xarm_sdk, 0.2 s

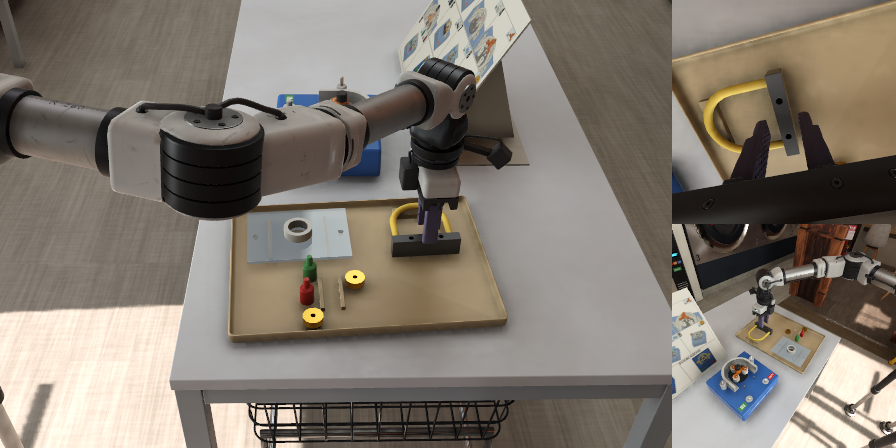R 846 10 55, -1 1 -100, -13 -99 -1, 31. Base. Camera 534 -769 750, 17 75 -64, 98 -22 0
arm.set_servo_cartesian([845.6, 10.0, 54.6, -179.5, 0.4, -7.6])
arm.set_gripper_position(239)
base.move(0.0, 0.0, 0.0)

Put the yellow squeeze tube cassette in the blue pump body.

arm.set_servo_cartesian([845.6, 10.0, 35.6, -179.5, 0.4, -7.6])
base.move(-0.2, -0.2, 0.0)
